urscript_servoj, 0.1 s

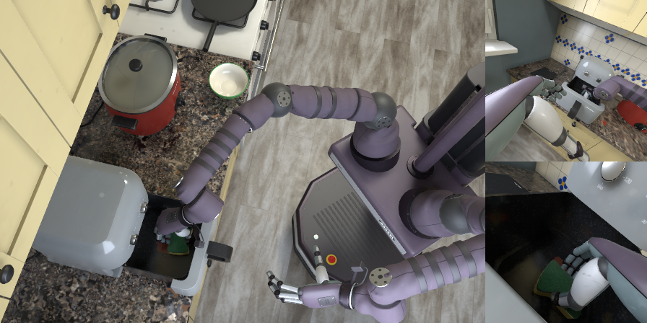R joints 21 57 47 59 94 -60 -116, 787 -201 56, 3 11 -99, 85 -52 -3, 35, tips 16 9 140, 22 60 141, 4 58 141, -13 58 137, -27 54 121. L joints -12 5 -3 103 39 35 -3, 569 69 301, -4 -82 -58, -100 2 4, 114, tips 15 24 137, 21 -109 141, 4 -109 141, -13 -110 136, -28 -111 118. Torso joints 532. Camera 832 179 1536, -22 -31 -93, -85 53 3
servoj([0.3686, 0.9993, 0.8133, 1.0261, 1.6447, -1.0492, -2.0264]) # right
rq_move(176) # right
set_thumb([0.016, 0.009, 0.140]) # right
set_index([0.022, 0.060, 0.141]) # right
set_middle([0.004, 0.058, 0.141]) # right
set_ring([-0.013, 0.058, 0.137]) # right
set_little([-0.027, 0.054, 0.121]) # right
servoj([-0.2102, 0.0874, -0.0509, 1.7962, 0.6810, 0.6175, -0.0594]) # left
rq_move(0) # left
set_thumb([0.015, 0.024, 0.137]) # left
set_index([0.021, -0.109, 0.141]) # left
set_middle([0.004, -0.109, 0.141]) # left
set_ring([-0.013, -0.110, 0.136]) # left
set_little([-0.028, -0.111, 0.118]) # left
set_torso([0.532])

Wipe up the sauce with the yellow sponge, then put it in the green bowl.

servoj([0.2862, 1.0754, 0.8009, 0.8856, 1.6388, -1.0684, -2.0618]) # right
rq_move(209) # right
set_thumb([0.015, 0.018, 0.139]) # right
set_index([0.021, 0.056, 0.140]) # right
set_middle([0.004, 0.055, 0.140]) # right
set_ring([-0.013, 0.056, 0.136]) # right
set_little([-0.027, 0.055, 0.121]) # right
servoj([-0.2097, 0.0882, -0.0513, 1.7949, 0.6811, 0.6183, -0.0595]) # left
